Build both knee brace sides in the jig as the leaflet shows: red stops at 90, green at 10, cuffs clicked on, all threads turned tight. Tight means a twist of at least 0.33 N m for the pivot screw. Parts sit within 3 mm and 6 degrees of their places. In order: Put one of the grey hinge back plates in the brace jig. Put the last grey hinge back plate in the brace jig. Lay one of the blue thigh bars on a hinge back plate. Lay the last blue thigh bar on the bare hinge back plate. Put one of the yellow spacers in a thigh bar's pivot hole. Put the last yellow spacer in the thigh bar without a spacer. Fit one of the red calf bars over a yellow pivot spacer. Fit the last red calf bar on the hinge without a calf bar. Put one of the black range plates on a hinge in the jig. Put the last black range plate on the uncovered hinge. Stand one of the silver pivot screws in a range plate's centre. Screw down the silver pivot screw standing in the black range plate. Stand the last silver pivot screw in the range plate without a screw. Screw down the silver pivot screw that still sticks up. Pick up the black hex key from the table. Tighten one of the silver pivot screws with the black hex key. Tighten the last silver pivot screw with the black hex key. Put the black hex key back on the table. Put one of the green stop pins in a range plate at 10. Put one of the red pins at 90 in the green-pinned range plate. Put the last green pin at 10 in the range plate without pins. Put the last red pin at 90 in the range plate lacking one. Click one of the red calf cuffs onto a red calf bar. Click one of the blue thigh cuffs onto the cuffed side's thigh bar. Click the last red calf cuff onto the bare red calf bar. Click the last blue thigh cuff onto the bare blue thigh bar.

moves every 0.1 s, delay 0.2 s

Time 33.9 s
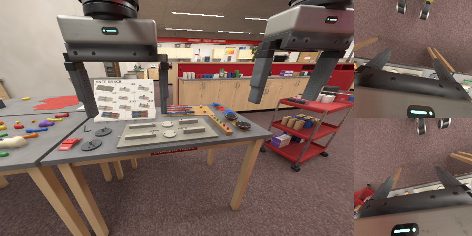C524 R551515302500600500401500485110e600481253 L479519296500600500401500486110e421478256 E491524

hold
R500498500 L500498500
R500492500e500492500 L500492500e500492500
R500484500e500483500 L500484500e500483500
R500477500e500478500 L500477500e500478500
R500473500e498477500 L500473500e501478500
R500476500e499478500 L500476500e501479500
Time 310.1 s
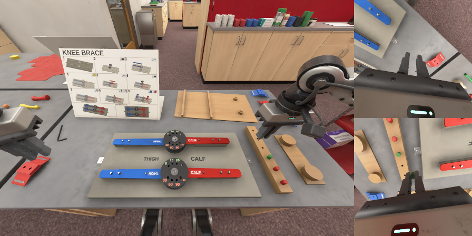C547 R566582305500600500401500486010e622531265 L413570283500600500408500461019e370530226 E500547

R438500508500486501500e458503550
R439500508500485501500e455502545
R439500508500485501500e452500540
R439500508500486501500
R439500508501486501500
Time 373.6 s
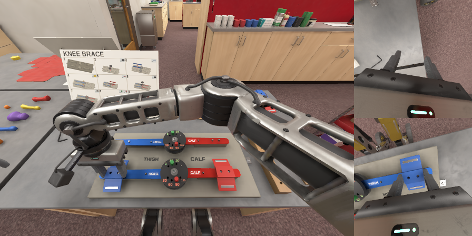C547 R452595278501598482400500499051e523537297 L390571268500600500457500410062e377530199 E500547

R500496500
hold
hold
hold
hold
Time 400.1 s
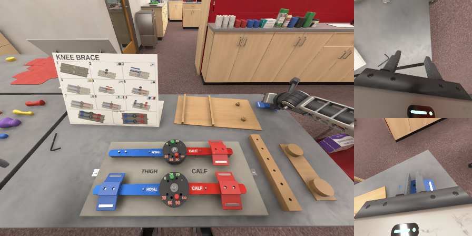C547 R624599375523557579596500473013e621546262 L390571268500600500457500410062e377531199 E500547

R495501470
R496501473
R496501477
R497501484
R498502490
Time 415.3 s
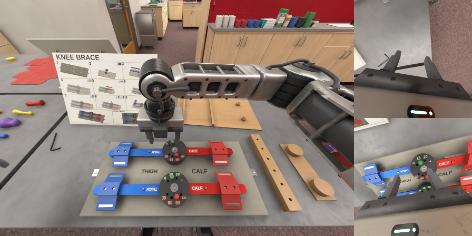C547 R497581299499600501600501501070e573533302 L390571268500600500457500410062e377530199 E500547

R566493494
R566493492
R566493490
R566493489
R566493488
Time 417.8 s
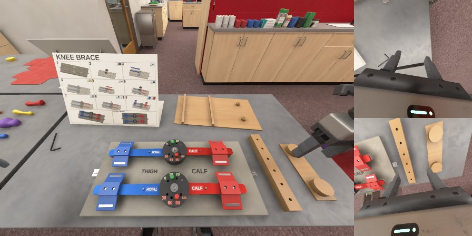C547 R588571283500600501600500501070e630526224 L390571268500600500457500410062e377530199 E500547

done
